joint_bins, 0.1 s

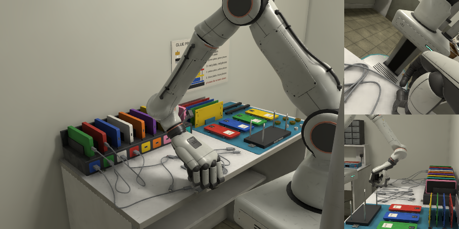R joints -22 33 112 -152 -89 33, 386 111 -2, -3 -7 -100, -97 -25 5, 1, tips 25 49 154, 26 80 157, 9 62 105, -14 57 94, -30 55 85. Torso joints 518. Base. Camera -317 684 572, 79 -51 -34, -55 -84 -2

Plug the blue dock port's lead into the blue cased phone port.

128 128 128 128 128 128 0 128 129 128 128 127 128 128 128 128 128 128 128 128 128 128 128 128 128 128
